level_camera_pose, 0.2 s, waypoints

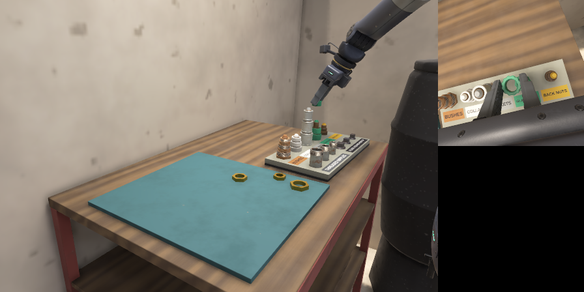R 319 189 1013, -39 87 29, 61 1 79, 29. Base. Camera 1168, 0 32 95, 100 0 0
R580547503461587529561501579029 B500500500

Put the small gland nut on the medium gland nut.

R582555506461587531563501578000
